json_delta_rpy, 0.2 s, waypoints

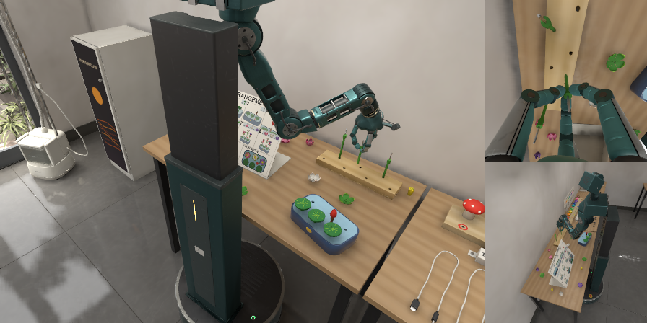R 418 -335 156, 1 0 -100, -89 46 -1, 9, tips 0 -10 152, 13 7 152, -11 7 152. Base. Camera -672 -555 845, 64 47 -61, 60 -80 1

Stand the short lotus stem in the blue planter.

{"arm": {"position": {"x": -51.5, "y": 9.1, "z": 4.9}, "rotation": {"roll": 0.0, "pitch": 0.0, "yaw": -0.5}, "grip": 0.00, "thumb": {"thumb_x": 0.0, "thumb_y": 7.7, "thumb_z": -4.1}, "index": {"index_x": -11.3, "index_y": -6.6, "index_z": -6.3}, "middle": {"middle_x": 11.2, "middle_y": -6.6, "middle_z": -6.4}}}
